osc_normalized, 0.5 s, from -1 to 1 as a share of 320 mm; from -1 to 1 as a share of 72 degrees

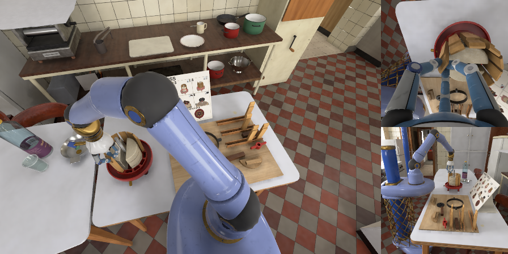R 369 395 215, -6 4 -100, 84 -53 -7, 4, tips 0 -14 147, 6 6 144, -6 6 144. Base. Head -13 54. Camera 11 135 832, 57 -13 -81, -22 -97 0

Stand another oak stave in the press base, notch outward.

[0.000, 0.002, -0.038, 0.000, 0.000, 0.000, 1.00, 0.000, 0.000, 0.000, 0.000, 0.000, 0.000, 0.000, 0.000, 0.000, 0.000, 0.000, 0.000, 0.000, 0.000]
